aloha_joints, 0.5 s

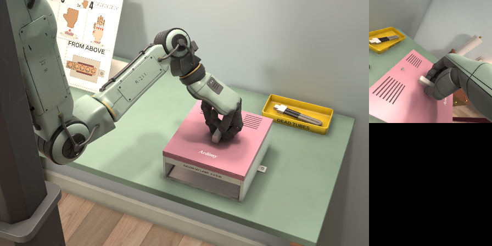R joints 24 0 108 -35 -93 64, 430 -276 115, 0 -2 -100, -7 -100 2, 15, tips 20 38 148, 31 72 150, 8 72 150, -14 52 68. Torso joints 766. Base. Camera -609 -530 1017, 73 25 -64, 33 -94 1
[0.412, -0.008, 1.891, -0.619, -1.619, 1.118, 0.13, 0.020, 0.038, 0.148, 0.031, 0.072, 0.150, 0.008, 0.072, 0.150, -0.014, 0.052, 0.068, 0.766, 0.000, 0.000, 0.000]

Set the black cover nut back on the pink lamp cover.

[0.413, 0.026, 1.959, -0.569, -1.617, 0.936, 0.35, 0.020, 0.026, 0.148, 0.031, 0.086, 0.149, 0.008, 0.086, 0.149, -0.014, 0.050, 0.075, 0.766, 0.000, 0.000, 0.000]
